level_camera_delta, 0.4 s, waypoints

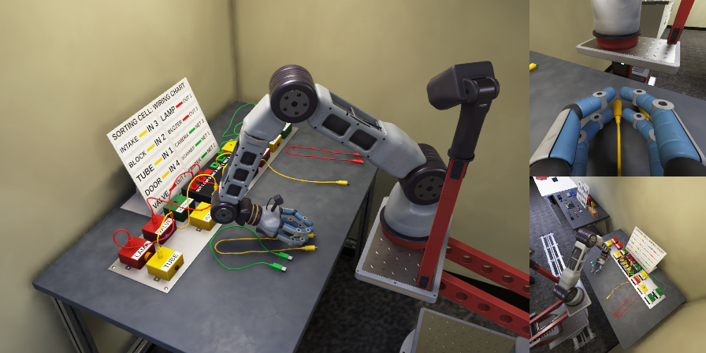R 101 896 937, 91 42 3, 3 0 -100, 4, tips 18 -10 147, 18 10 146, -18 13 148, -18 -14 148. Base. Camera 930, -1 60 80, 100 2 0

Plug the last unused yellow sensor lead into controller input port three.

R500468500500500500501t500500500i500499500m500494498r500508498 B500500500
